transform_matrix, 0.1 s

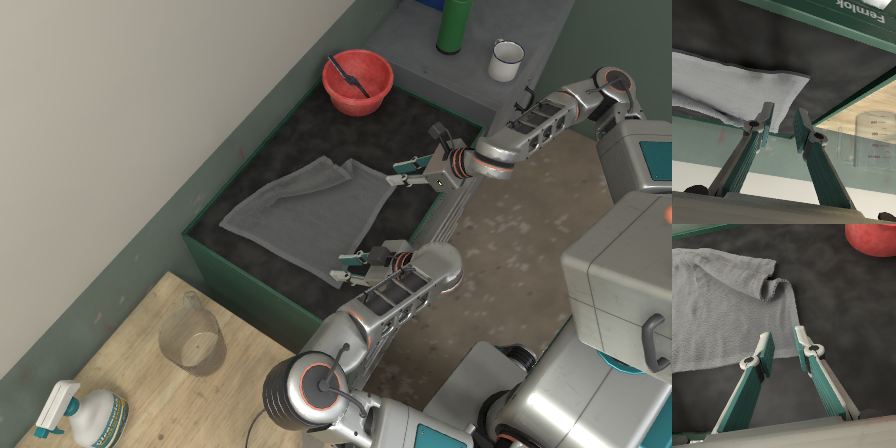R 609 -142 71, 69 18 -70, 25 -97 0, 27. L 543 122 70, 68 18 -71, -25 97 0, 27. Camera 241 485 1126, 32 -36 -88, -74 -67 0
right matrix: 0.683 0.247 0.687 0.609 0.171 -0.969 0.179 -0.142 0.710 -0.005 -0.704 0.071; gripper: 0.027
left matrix: -0.686 -0.249 0.683 0.543 -0.176 0.968 0.177 0.122 -0.706 0.001 -0.709 0.070; gripper: 0.027

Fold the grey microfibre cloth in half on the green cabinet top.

right matrix: 0.685 0.239 0.689 0.610 0.165 -0.971 0.173 -0.141 0.710 -0.005 -0.704 0.066
left matrix: -0.683 -0.266 0.680 0.543 -0.188 0.964 0.188 0.122 -0.706 0.001 -0.709 0.065
